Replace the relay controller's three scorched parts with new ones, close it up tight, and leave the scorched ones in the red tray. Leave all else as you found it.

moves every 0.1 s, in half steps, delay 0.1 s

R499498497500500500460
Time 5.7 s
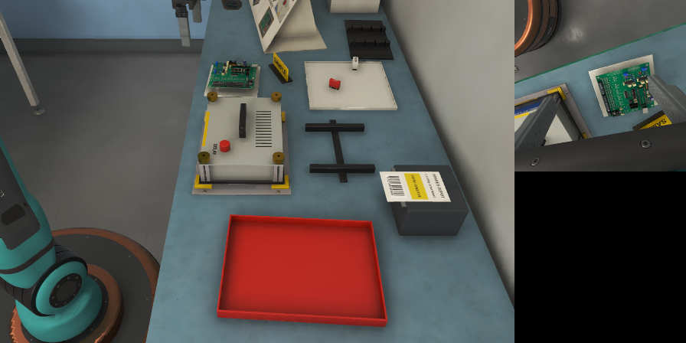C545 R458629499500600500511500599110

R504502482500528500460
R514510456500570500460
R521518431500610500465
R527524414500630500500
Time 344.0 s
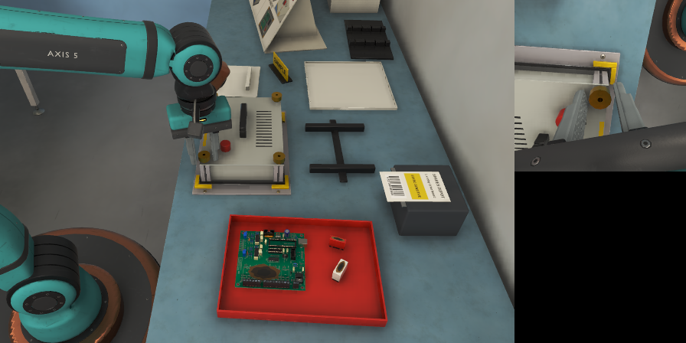C545 R471653412500600500408500462033

R498498499500358500500
R498498499500358500500
R497498501500360500500
R499498502499388502500
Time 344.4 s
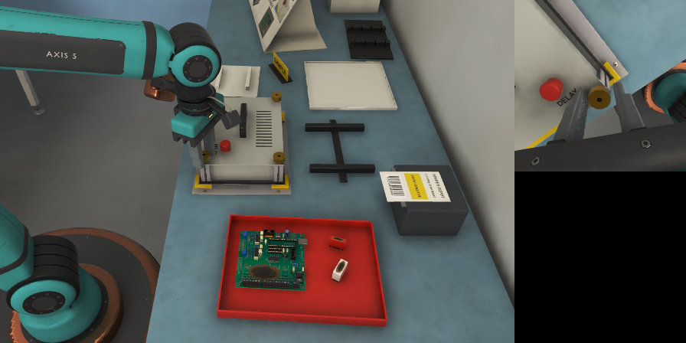C545 R471653412500600500464500407033

R499498502500432500500
hold
R498498499
hold
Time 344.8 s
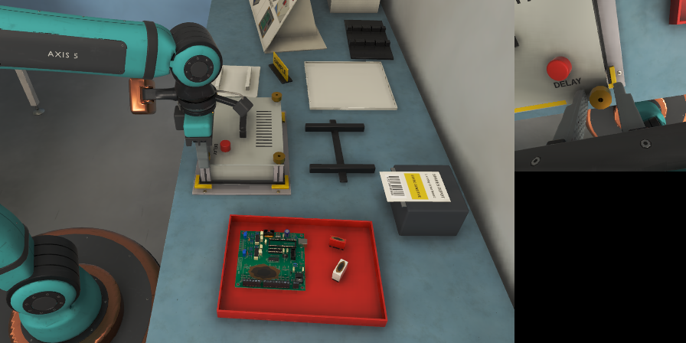C545 R471653413500600500504500400033

hold
R498498499500536500468
R498498499500572500500
R498498499500610500500
R498498499500628500500
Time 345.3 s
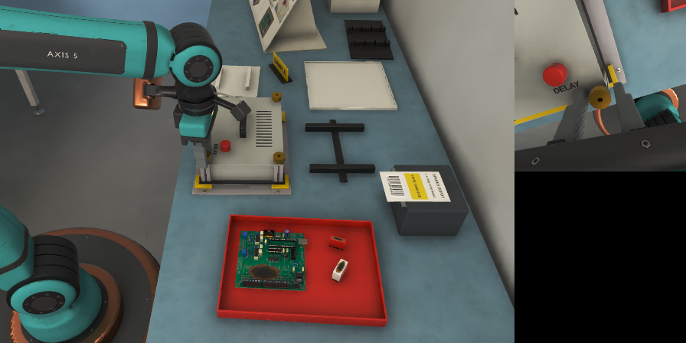C545 R471653412500600500472500404033

R498498499500636500500
R497498501500640500500
R498498499500640500500
R497498501500642500500
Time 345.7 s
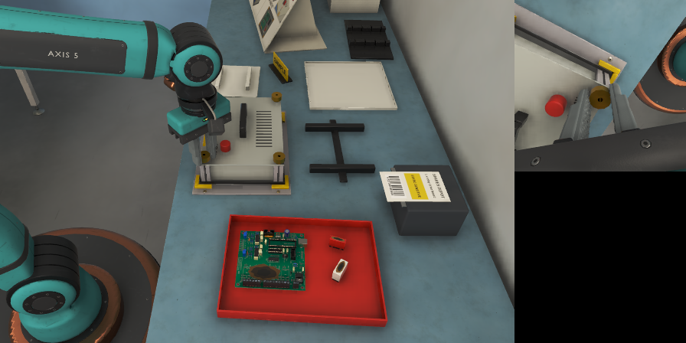C545 R471653412500600500417500444023

R498498499500640500500
R497498501500642500500
R498498499500640500500
R498498499500642500500
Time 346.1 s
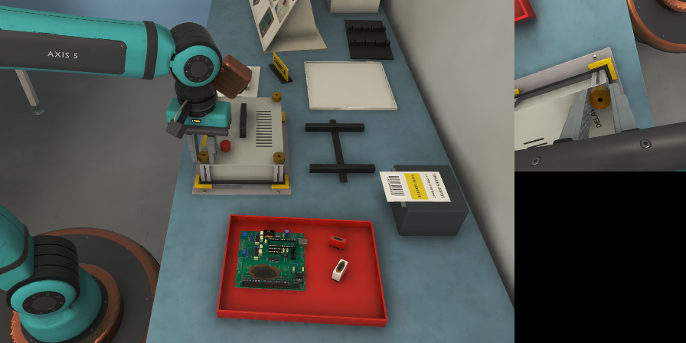C545 R471653412500600500405500531023

R500498500500640500500
R500498500500642500500
R500498500500640500500
R500498500500642500500
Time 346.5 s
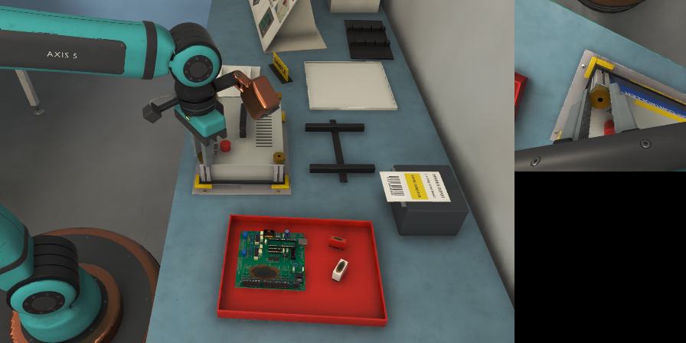C545 R471653412500600500457500590023

R500498500500640500500
R500498500500642500500
R500500500500640500500
R500500500500642500500
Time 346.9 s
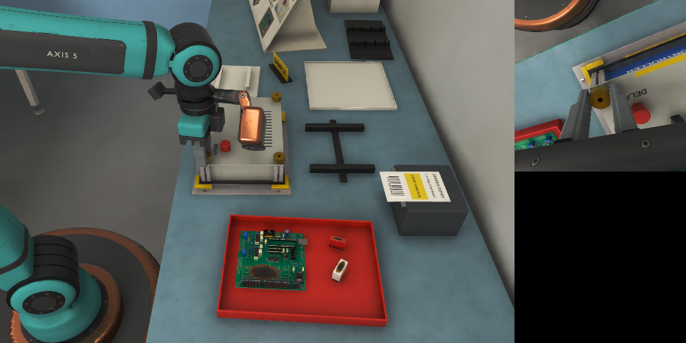C545 R471653413500600500536500593023

R500500500500642500500
R498500499500642500500
R498500499500640500500
R498500499500640500500
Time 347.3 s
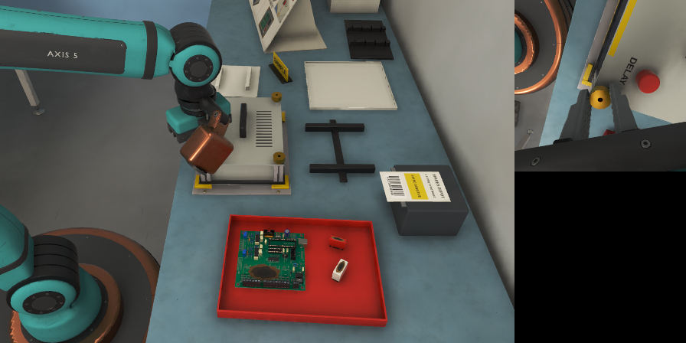C545 R471653413500600500593500538023

R498500499500640500500
R498500499500642500500
R498500499500642500500
R498500499500642500500
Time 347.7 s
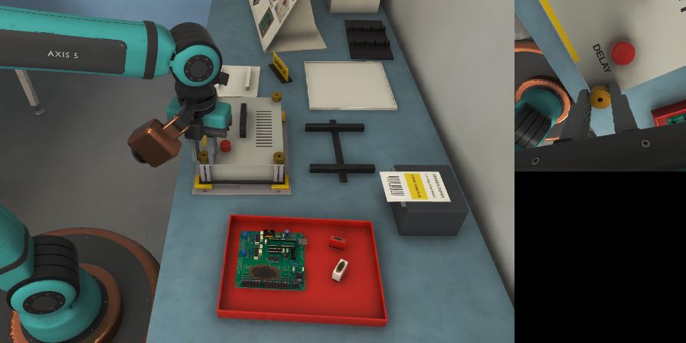C545 R471653413500600500591500459023

R498500499500612500500
R498500499500568500500
R498500499500528500500
hold
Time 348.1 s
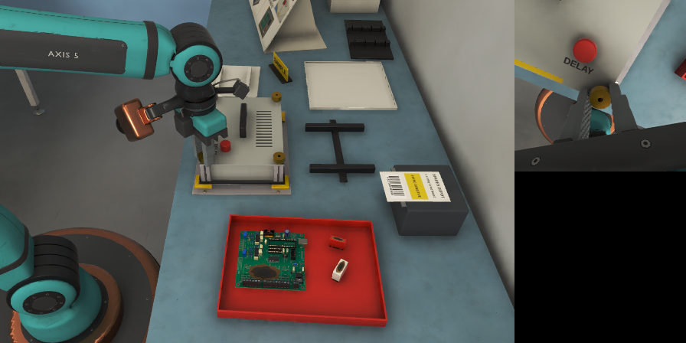C545 R471653413500600500561500421023

hold
hold
R498500499500464500510
R498500499500426500509
R498500499500388500500
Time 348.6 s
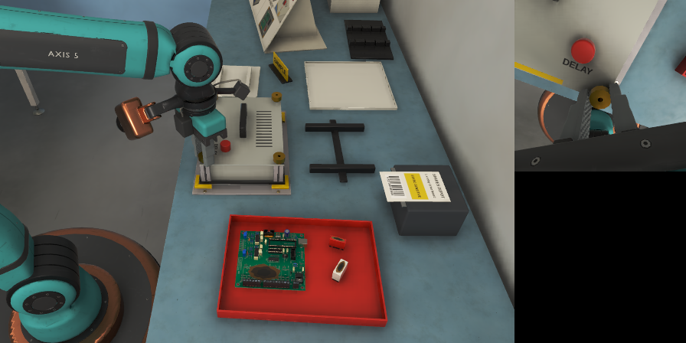C545 R471653413500600500566500425033

R498498499500372500500
R498496499500362500500
R498498499501360498500
R497498501501358498500
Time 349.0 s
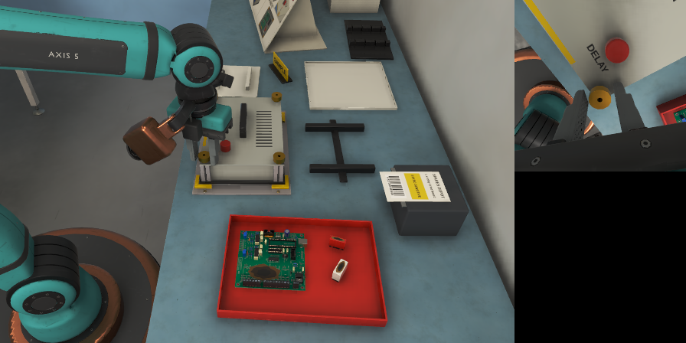C545 R471653412500600500597500478032

R497498501501360498500
R497498501498358499500
R498498499498360499500
R498498499501358498500
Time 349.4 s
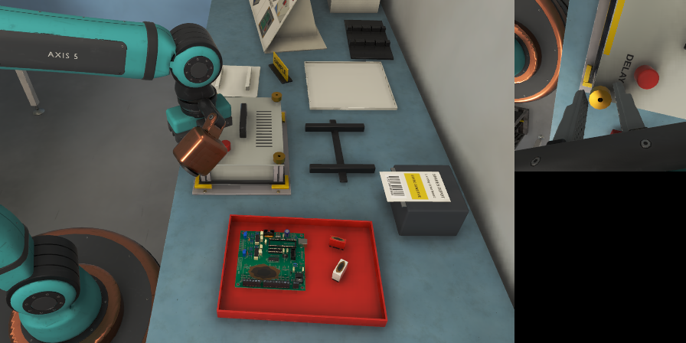C545 R471653413500600500583500555032

R498498499501360498500
R498498499503360499500
R498498499500360500500
R498498499500358500500
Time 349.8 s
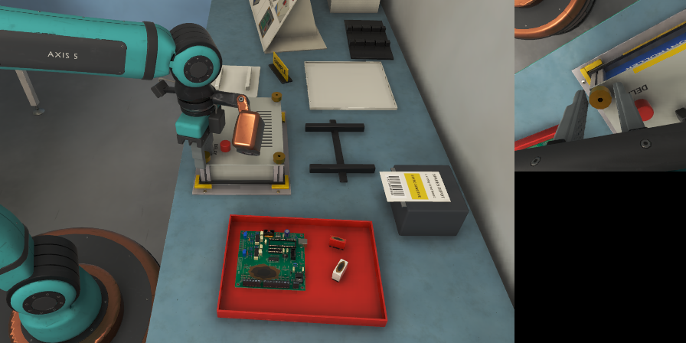C545 R471653413500600500507500600032

R498498499500358500500
R498498499501358498500
R498498499502360501500
R498498499502360501500
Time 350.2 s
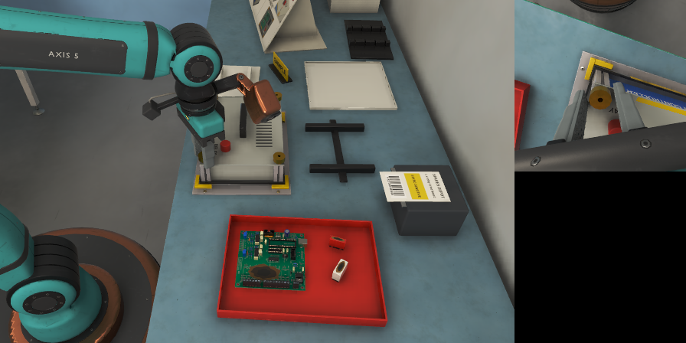C545 R471653412500600500440500580032

R500498500500360500500
R500498500500358500500
R497498501500358500500
R497498501502358501500
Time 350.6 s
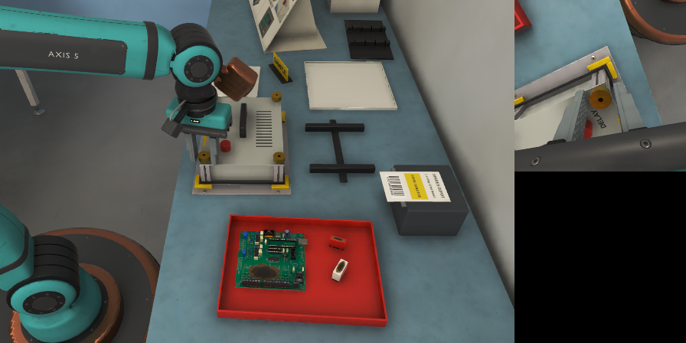C545 R471653412500600500400500501032

R498498499502360501500
R498498499500360500500
R498498499500360500500
R498498499500360500500
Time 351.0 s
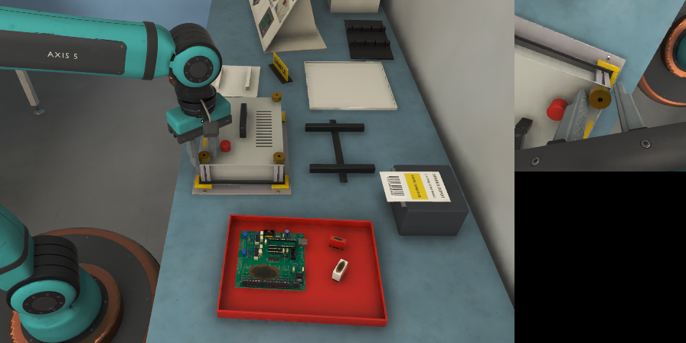C545 R471653412500600500430500429032

R498498499500360500500
R500498500500386500500
R497498501500430500500
hold
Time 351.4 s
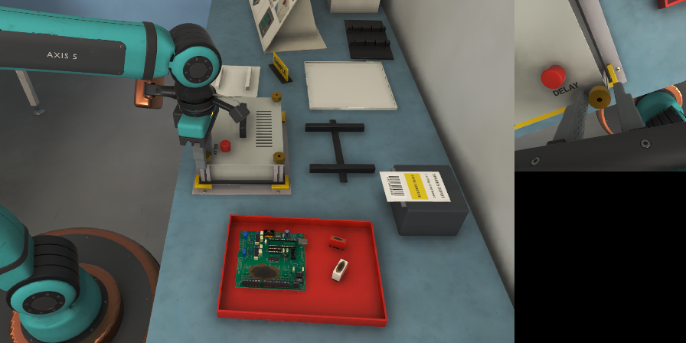C545 R471653412500600500491500400032

R498498499
hold
hold
R498498499498536499468
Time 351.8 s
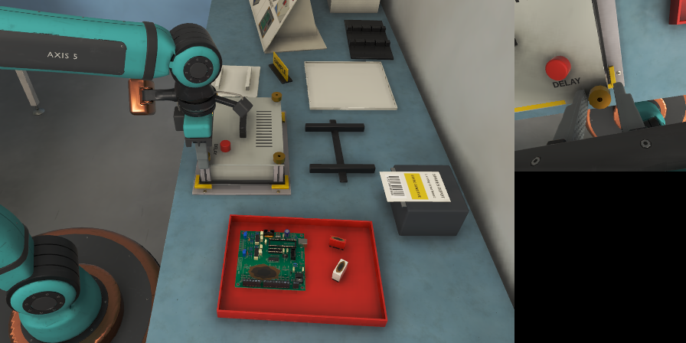C545 R471653412500600500504500400032

R497498501498572499500
R498498499500610500500
R497498501500628500500
R498498499500638500500
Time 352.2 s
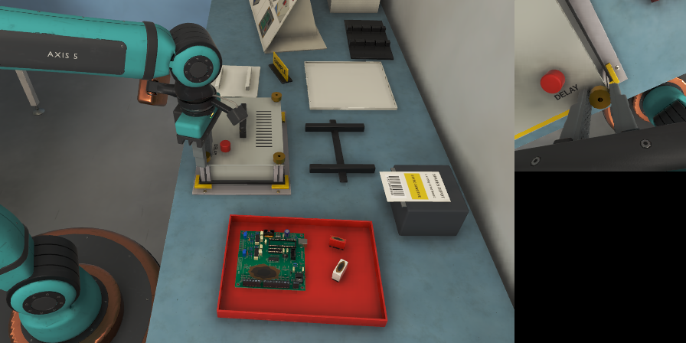C545 R471653412500600500455500411023

R497498501500642500500
R497498501500642500500
R497498501500642500500
R497498501500640500500
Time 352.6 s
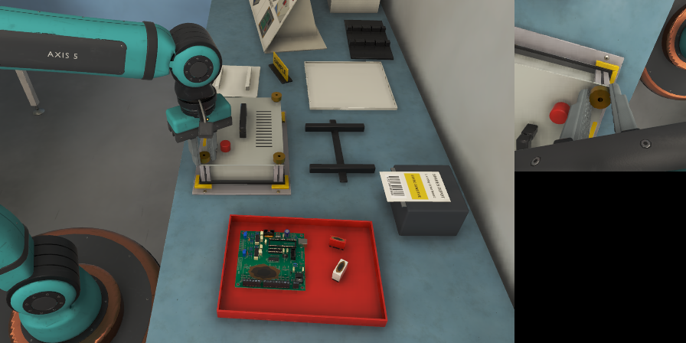C545 R471653412500600500404500471023

R499498502500640500500
R499500502500640500500
R499500502500642500500
R499500502500642500500
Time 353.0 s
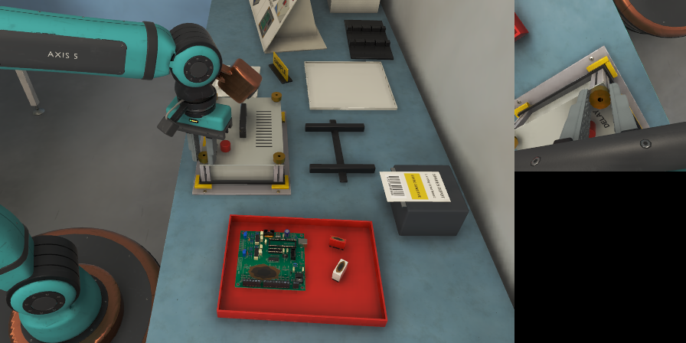C545 R471653412500600500408500540023

R499500502500642500500
R499500502500640500500
R499500502500640500500
R499500502500640500500
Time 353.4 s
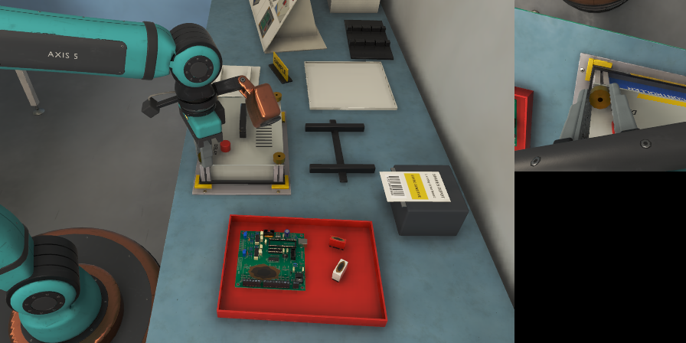C545 R471653412500600500466500594023

R499500502500642500500
R499500502500642500500
R500500500500642500500
R500500500500642500500
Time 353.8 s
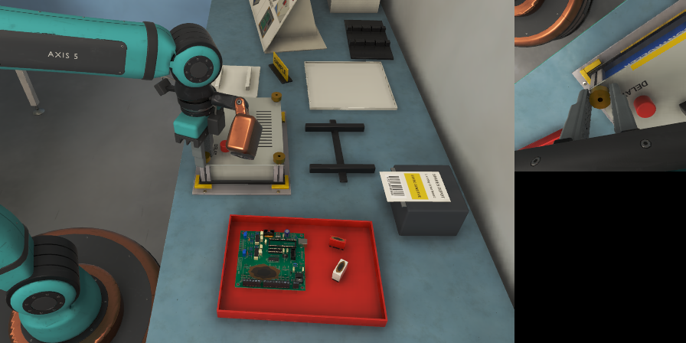C545 R471653412500600500545500589023

R500500500500642500500
R500500500500640500500
R499500502500640500500
R499500502500640500500
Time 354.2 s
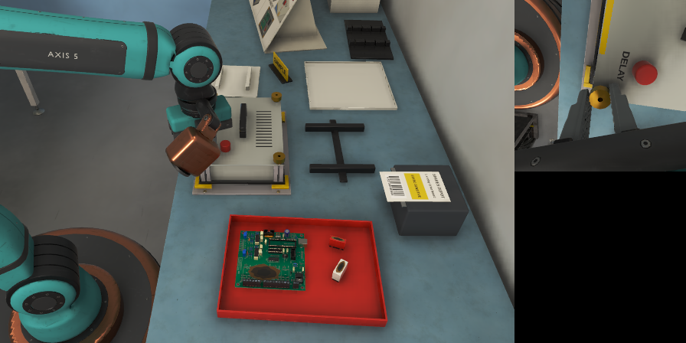C545 R471653412500600500598500519023

R500500500500642500500
R500500500500642500500
R500500500500640500500
R500500500500612500500
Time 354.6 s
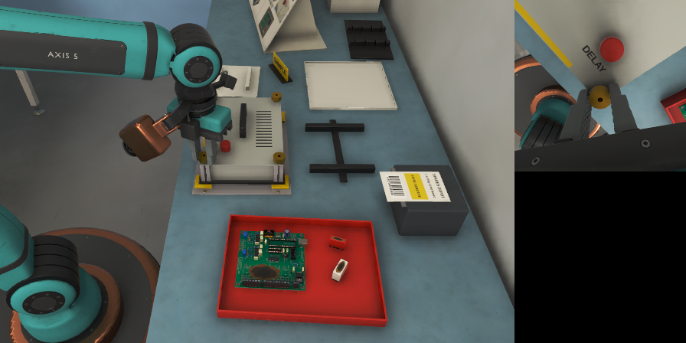C545 R471653412500600500581500441023

R500500500500570500500
hold
hold
hold
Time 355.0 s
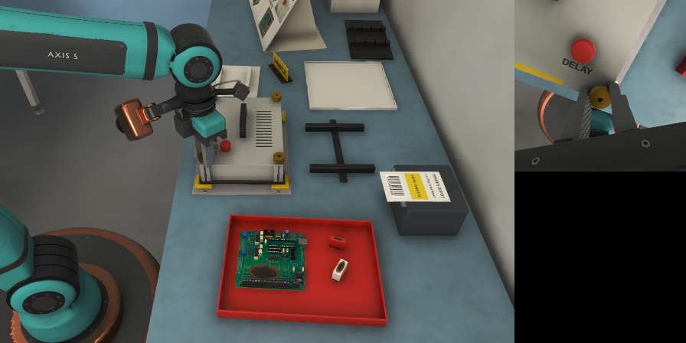C545 R471653412500600500559500419023

hold
R498500499500464500510
R500500500500426500509
R497498501500388500500
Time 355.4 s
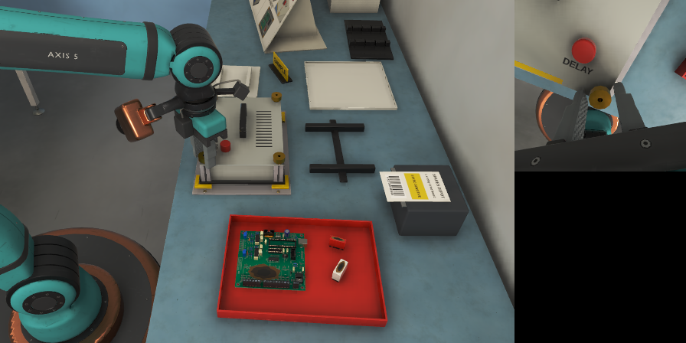C545 R471653412500600500571500429032

R497498501500370500500
R497496501499362497500
R498498499499360497500
R498498499501360498500
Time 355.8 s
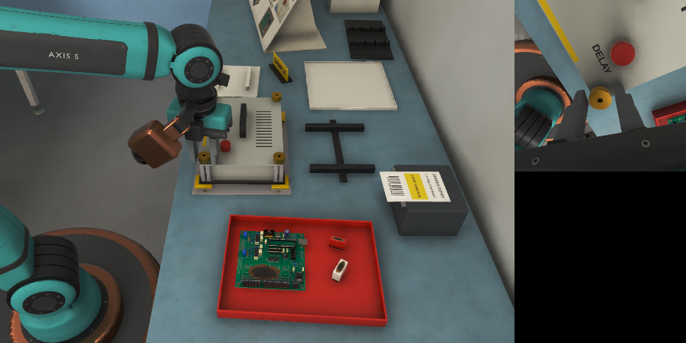C545 R471653413500600500600500498032

R498498499500360500500
R498498499500358500500
R498498499500358500500
R497498501501358498500
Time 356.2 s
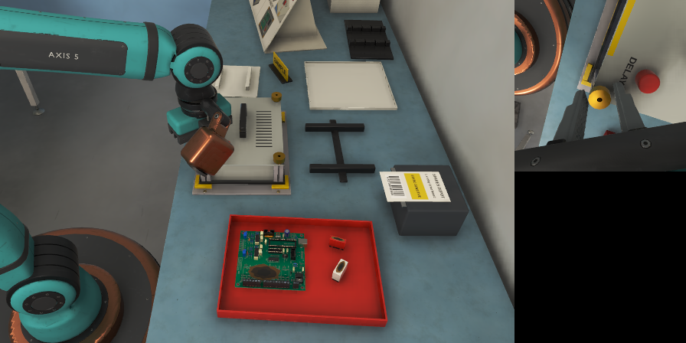C545 R471653412500600500577500564032

R497498501501360498500
R497498501501360498500
R498498499501360498500
R498498499500358500500
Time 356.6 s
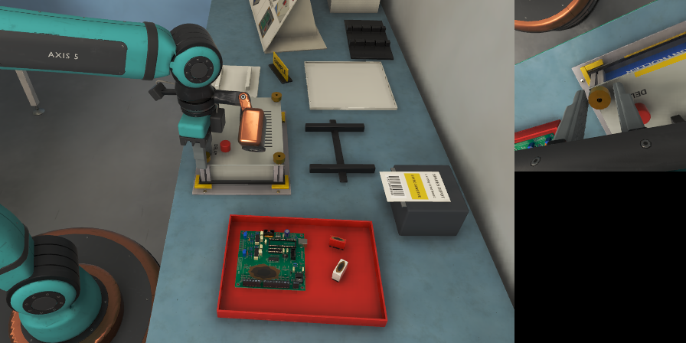C545 R471653413500600500507500600032

R498498499500358500500
R498496499500358500500
R498498499502360501500
R498498499502360501500
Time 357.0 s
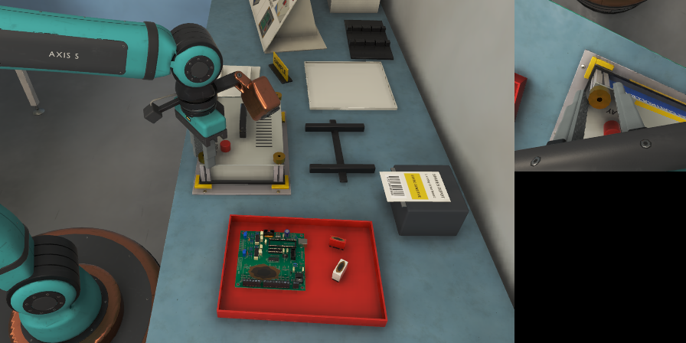C545 R471653413500600500432500573032

R498498499502360501500
R498498499501360498500
R498498499500360500500
R498498499500358500500
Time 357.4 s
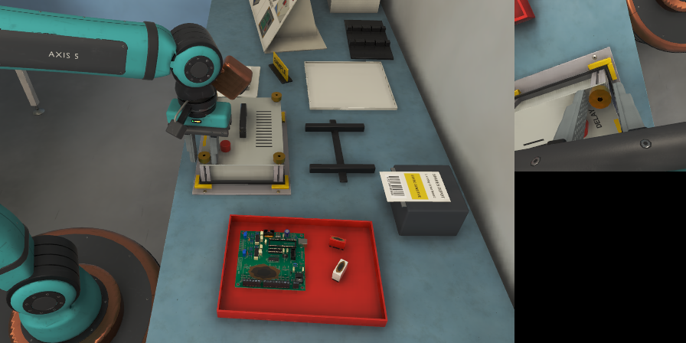C545 R471653412500600500400500492032

R500498500500358500500
R500498500502358501500
R498498499500360500500
R498498499499360502500
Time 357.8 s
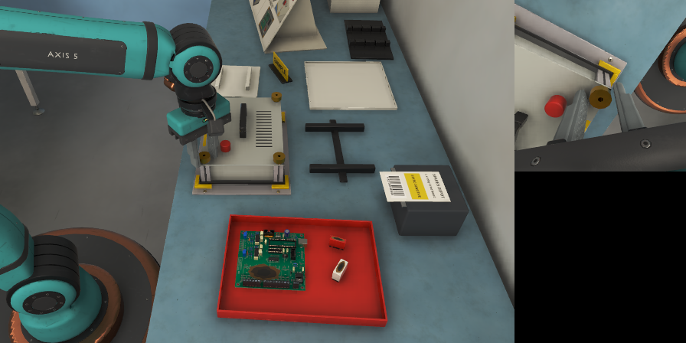C545 R471653412500600500430500428032

R498498499500360500500
R499498502500388500500
R497498501500430500500
hold
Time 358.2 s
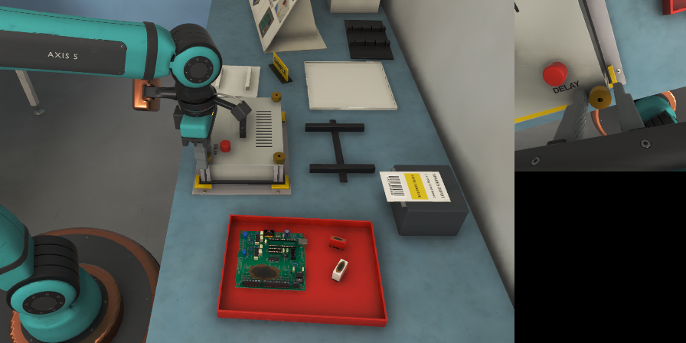C545 R471653412500600500497500400032

R498498499
hold
hold
R498498499500536500468
R498498499500574500500
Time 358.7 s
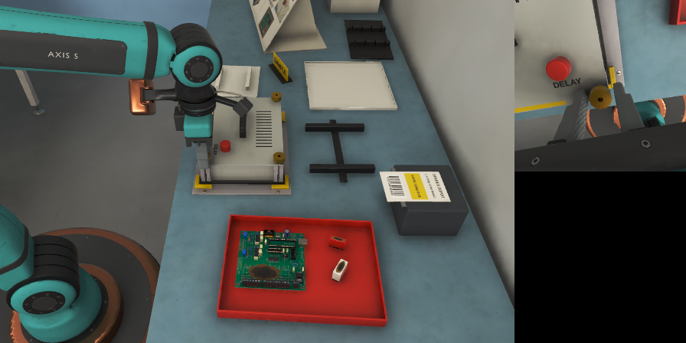C545 R471653412500600500504500400032

R498498499500612500500
R498498499500628500500
R498498499500636500500
R498498499500640500500
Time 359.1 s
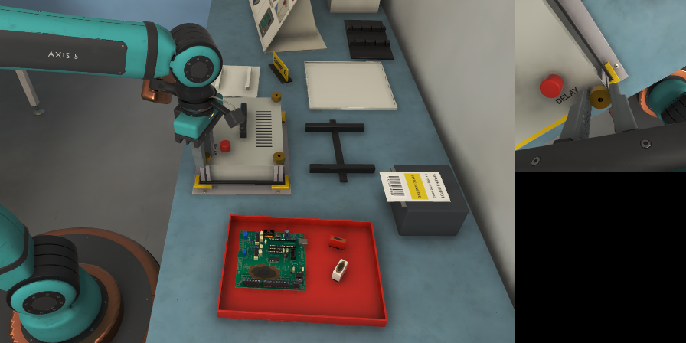C545 R471653412500600500454500411023

R498498499500642500500
R498498499500642500500
R500498500500642500500
R500498500500640500500
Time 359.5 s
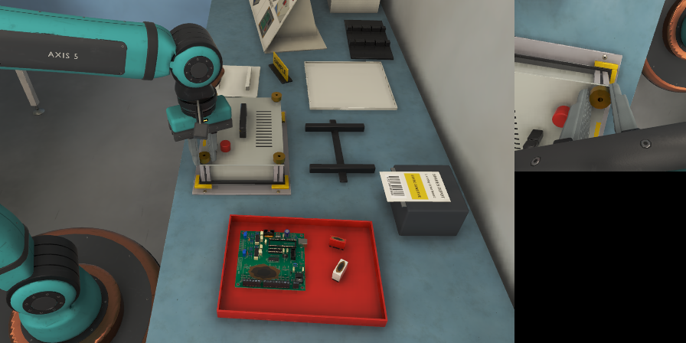C545 R471653412500600500404500471023

R500498500500640500500
R500498500500640500500
R500498500500642500500
R500498500500642500500
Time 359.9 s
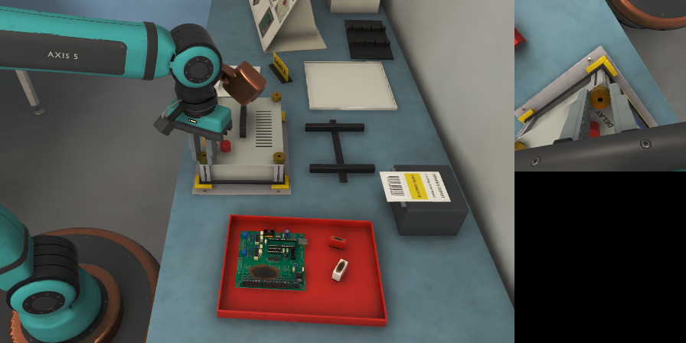C545 R471653412500600500419500558023

R500498500500642500500
R500498500500640500500
R500498500500640500500
R500498500500640500500
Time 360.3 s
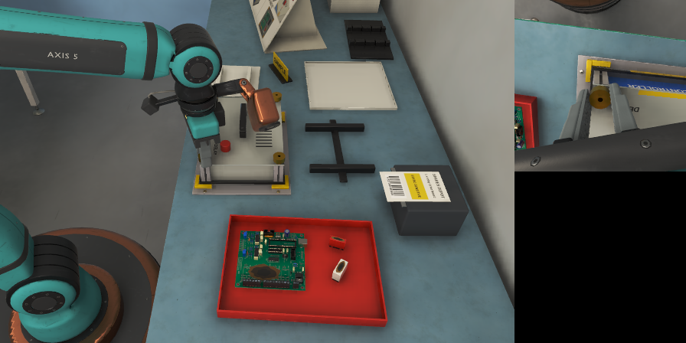C545 R471653412500600500486500599023

R500498500500642500500
R500498500500642500500
R500498500500642500500
R500498500500642500500
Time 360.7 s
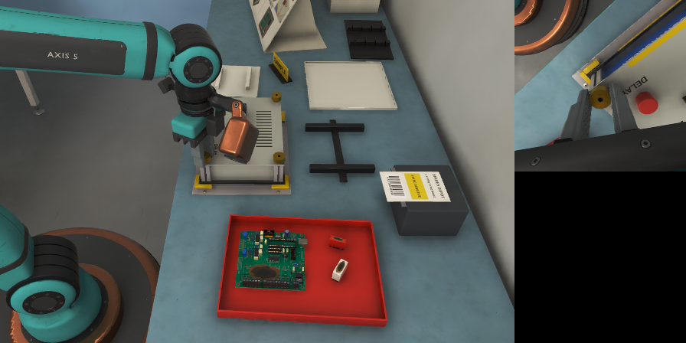C545 R471653412500600500563500578023

R500498500500640500500
R500498500500640500500
R500498500500640500500
R500498500500642500500
